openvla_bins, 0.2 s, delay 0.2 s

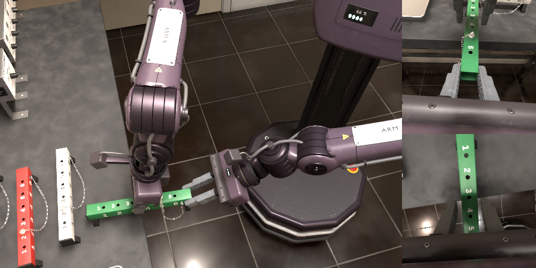R -131 136 792, -25 60 76, -20 -80 56, 35. L -24 133 824, -85 42 31, -19 -80 56, 24. Camera 1639, 1 -57 -82

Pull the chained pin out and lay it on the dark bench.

135 122 124 116 95 78 80 128 128 128 128 128 128 0
